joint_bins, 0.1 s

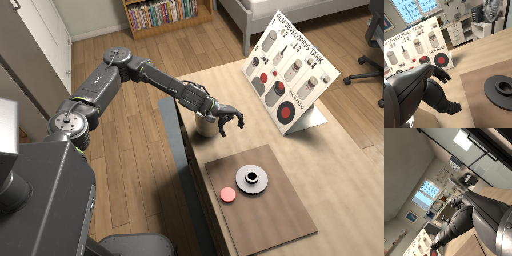R joints 17 25 -5 119 61 -37 75, 550 -130 286, 27 95 14, 96 -27 -1, 81, tips 13 -10 103, 18 89 104, 3 90 105, -11 90 102, -24 88 86. L joints 72 79 -78 119 50 -61 86, 520 337 136, 17 -26 -95, -86 -50 -2, 56, tips 13 -5 104, 20 -74 106, 5 -74 105, -8 -34 56, -18 -33 50. Torso joints 698. Base. Camera 446 -227 887, -7 61 -79, 100 -2 -10

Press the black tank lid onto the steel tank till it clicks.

128 128 128 128 128 128 128 255 128 128 128 128 128 128 128 128 128 128 128 128 128 128 128 125 119 125 129 113 126 153 179 128 128 128 128 128 128 128 128 128 128 128 128 128 128 128 128 128 128 128
